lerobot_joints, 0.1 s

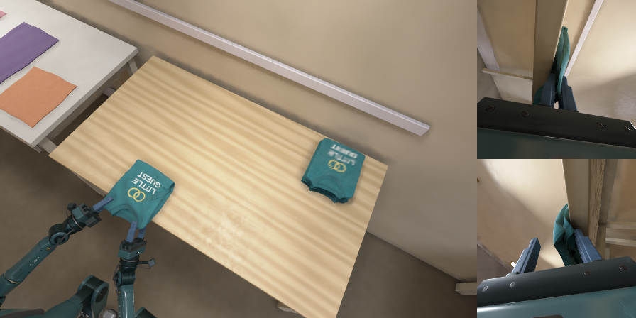R joints 4 7 -43 89 -128 -40 34, 491 -11 814, 88 22 42, 43 -1 -90, 59. L joints -8 14 -11 112 -138 13 61, 510 147 812, 93 -37 1, 0 1 100, 8. Torso joints 298. Base. Camera 428 -434 1844, 42 19 -89, 47 -88 3
{"right_j1.pos": 3.8, "right_j2.pos": 7.4, "right_j3.pos": -43.1, "right_j4.pos": 88.9, "right_j5.pos": -128.4, "right_j6.pos": -39.6, "right_j7.pos": 34.4, "right_grip.pos": 54, "left_j1.pos": -7.8, "left_j2.pos": 14.1, "left_j3.pos": -11.1, "left_j4.pos": 112.1, "left_j5.pos": -137.9, "left_j6.pos": 12.5, "left_j7.pos": 61.3, "left_grip.pos": 7, "t1.pos": 297.7, "forward.pos": 0.0, "left.pos": 0.0, "turn_left.pos": 0.0}

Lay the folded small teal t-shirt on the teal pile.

{"right_j1.pos": 5.2, "right_j2.pos": 9.3, "right_j3.pos": -45.4, "right_j4.pos": 90.1, "right_j5.pos": -122.8, "right_j6.pos": -39.8, "right_j7.pos": 30.6, "right_grip.pos": 40, "left_j1.pos": -7.8, "left_j2.pos": 14.1, "left_j3.pos": -11.1, "left_j4.pos": 112.1, "left_j5.pos": -137.9, "left_j6.pos": 12.6, "left_j7.pos": 61.3, "left_grip.pos": 4, "t1.pos": 298.1, "forward.pos": 0.0, "left.pos": -0.1, "turn_left.pos": 0.0}
